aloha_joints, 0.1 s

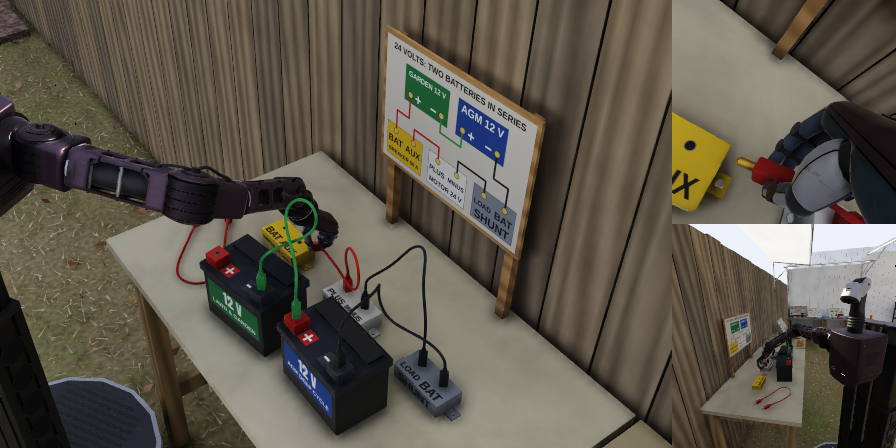R joints 76 91 -105 82 75 -35 43, 380 -570 884, -8 12 -99, 78 -61 -14, 12, tips 12 26 104, 19 51 105, 5 50 105, -8 35 48, -18 35 43. Torso joints 702. Base. Camera -838 -1191 2115, 69 32 -65, 42 -91 0
[1.321, 1.587, -1.841, 1.431, 1.312, -0.607, 0.742, 0.14, 0.012, 0.026, 0.104, 0.019, 0.051, 0.105, 0.005, 0.050, 0.105, -0.008, 0.035, 0.048, -0.018, 0.035, 0.043, 0.702, 0.000, 0.000, 0.000]

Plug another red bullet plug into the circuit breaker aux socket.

[1.343, 1.587, -1.799, 1.522, 1.220, -0.726, 0.662, 0.00, 0.014, 0.047, 0.096, 0.018, 0.042, 0.102, 0.004, 0.039, 0.100, -0.008, 0.035, 0.047, -0.018, 0.035, 0.043, 0.702, 0.000, 0.000, 0.000]
